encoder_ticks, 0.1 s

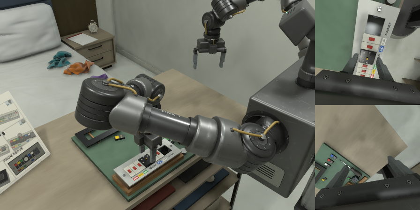R joints 137 19 -130 105 -58 37 -151, 511 -189 251, 0 0 -100, -62 -78 0, 110. L joints 116 42 -121 131 -68 6 80, 415 286 98, 0 0 -100, -100 8 0, 52. Torso joints 686. Base. Camera -124 779 848, 57 -58 -59, -71 -70 0
3602,2265,570,3242,1393,2465,334,110,3369,2526,667,3537,1276,2114,2961,52,686,0,0,2048

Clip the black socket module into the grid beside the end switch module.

3601,2265,568,3239,1394,2465,332,110,3357,2448,702,3531,1284,2127,3005,52,686,0,0,2048
